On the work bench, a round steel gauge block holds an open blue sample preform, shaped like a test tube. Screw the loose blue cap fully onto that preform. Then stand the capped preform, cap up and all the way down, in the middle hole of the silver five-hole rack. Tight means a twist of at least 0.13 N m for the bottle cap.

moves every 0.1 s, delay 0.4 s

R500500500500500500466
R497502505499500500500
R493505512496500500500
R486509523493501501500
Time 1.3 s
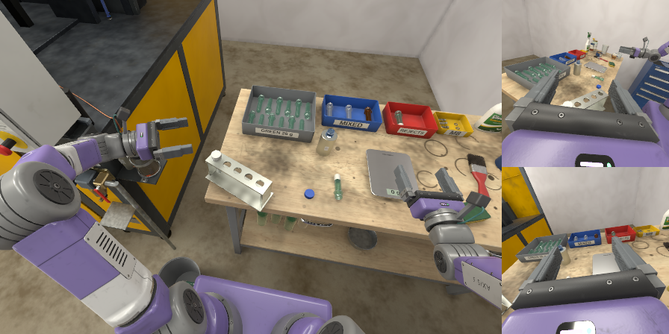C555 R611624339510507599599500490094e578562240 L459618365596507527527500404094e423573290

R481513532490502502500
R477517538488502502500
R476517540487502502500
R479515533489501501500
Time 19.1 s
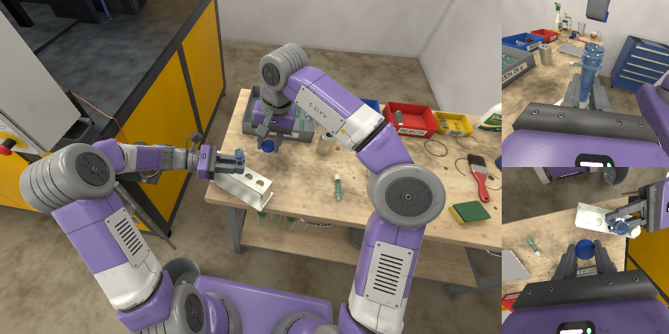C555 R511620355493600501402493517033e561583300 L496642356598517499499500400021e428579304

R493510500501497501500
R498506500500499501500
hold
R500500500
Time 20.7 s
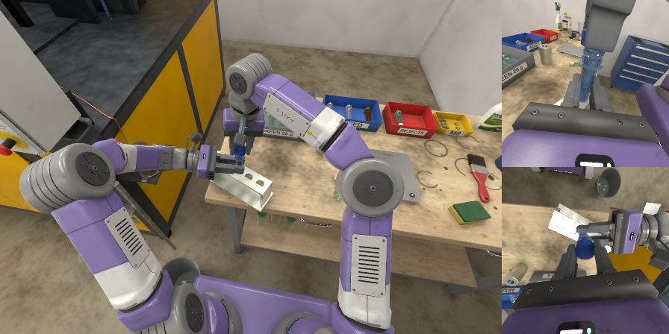C555 R493625356488599500401488491033e552588306 L496642356598517499499500400021e428579304

R500503500501500494500
R500504500500500494500
R501504500500500495500
R501504500500500496500
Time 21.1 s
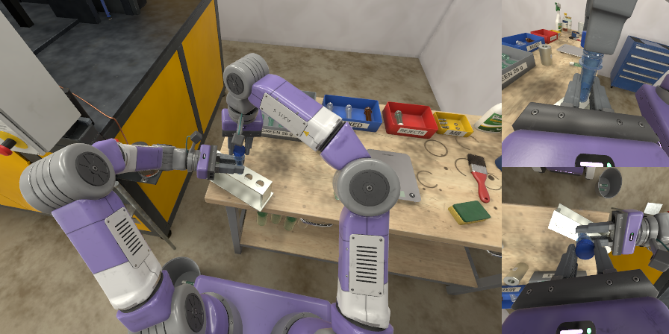C555 R493625356490600500401490491033e550588306 L496642356599517499499500400021e428579304

hold
hold
hold
R500501500500522500500 L500499500
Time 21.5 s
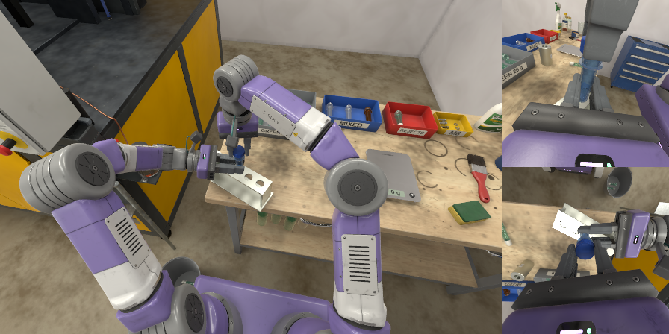C555 R493627356499600500400499491033e546588306 L496642356599517499499500400021e428579304

R500501500500545500500
R500501500500556500500e496492493
R500501500500556500500
R500501500501556500500
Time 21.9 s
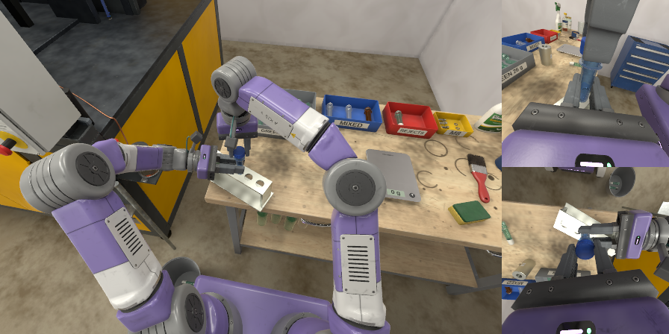C555 R493627356500600500400500491033e546588306 L496642356598517499499500400021e428579304

R500501500501556500500
R500501500500556500500
R499501501500556500500
R499501501500556500500
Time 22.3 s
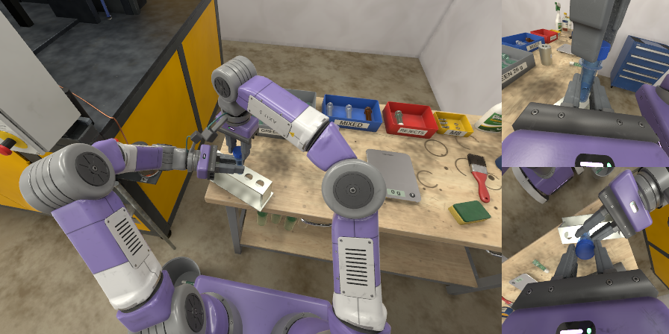C555 R493627356500600500426500568033e544584303 L496642356598517499499500400021e428579304

R499501501501556500500
R500501500501556500500
R500501500501556500500
R500501501500556500500
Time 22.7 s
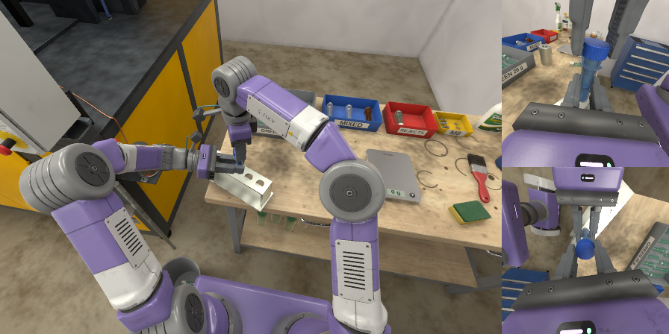C555 R493627356500600500490500599033e543583302 L496642356599517499499500400021e428579304

R500500501500556499500e492494494
R500500501501556499500
R500500501501556499500e498497497
R500501501501556500500e501501501
